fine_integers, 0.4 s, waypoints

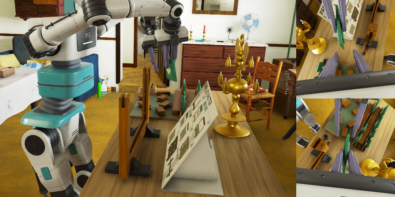R 521 1 301, -8 43 -90, 87 47 15, 17. L 479 74 266, 37 -42 -83, -86 -49 -14, 51. Base. Camera 725 -1309 546, -21 93 -29, 97 23 3
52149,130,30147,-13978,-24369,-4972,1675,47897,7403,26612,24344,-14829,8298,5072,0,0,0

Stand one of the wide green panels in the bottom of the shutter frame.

50074,-2650,40985,-15251,-23181,-4993,0,46321,14319,16768,25825,-16406,3191,5175,-8,0,0
